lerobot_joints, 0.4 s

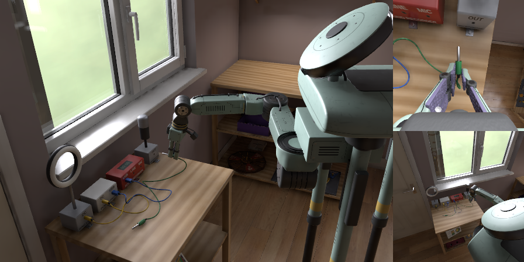R joints 91 99 -88 98 91 -79 23, 666 -379 844, 21 -11 -97, -28 -96 5, 12. Torso joints 596. Base. Camera 456 957 1664, 7 -88 -47, -100 -6 -3
{"j1.pos": 91.4, "j2.pos": 99.2, "j3.pos": -88.2, "j4.pos": 97.5, "j5.pos": 91.4, "j6.pos": -79.2, "j7.pos": 22.9, "grip.pos": 10, "t1.pos": 596.3, "forward.pos": 0.0, "left.pos": 0.0, "turn_left.pos": 0.0}

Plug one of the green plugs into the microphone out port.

{"j1.pos": 81.4, "j2.pos": 96.8, "j3.pos": -91.6, "j4.pos": 77.4, "j5.pos": 94.6, "j6.pos": -82.4, "j7.pos": 18.6, "grip.pos": 0, "t1.pos": 595.9, "forward.pos": 0.1, "left.pos": 0.0, "turn_left.pos": 0.0}
